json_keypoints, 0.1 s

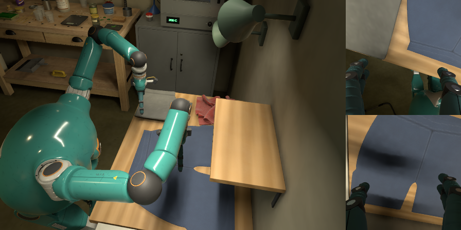R 500 -97 989, 0 0 -100, 0 100 0, 126, tips 0 -75 146, 12 74 147, -12 74 147. L 364 246 990, 0 0 -100, 0 -100 0, 126, tips 0 75 145, 12 -74 147, -12 -74 147. Base. Camera 382 -752 1783, 10 74 -66, 99 -12 3
{"right": {"points": [500.6, -96.8, 1109.4, 500.4, -169.8, 989.4, 500.5, -23.7, 989.4], "thumb": [0.0, -74.9, 145.6], "index": [11.5, 73.6, 146.7], "middle": [-11.5, 73.6, 146.7]}, "left": {"points": [363.5, 246.5, 1109.9, 363.8, 173.4, 989.9, 363.6, 319.5, 989.9], "thumb": [0.0, 75.2, 145.4], "index": [11.5, -74.1, 146.5], "middle": [-11.5, -74.1, 146.5]}, "base": [0.0, 0.0, 0.000]}

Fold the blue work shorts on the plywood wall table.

{"right": {"points": [500.3, -95.9, 1109.5, 500.3, -169.0, 989.5, 500.3, -22.9, 989.5]}, "left": {"points": [363.4, 247.3, 1109.7, 363.6, 174.3, 989.7, 363.4, 320.4, 989.7]}, "base": [6.0, -9.8, 0.020]}
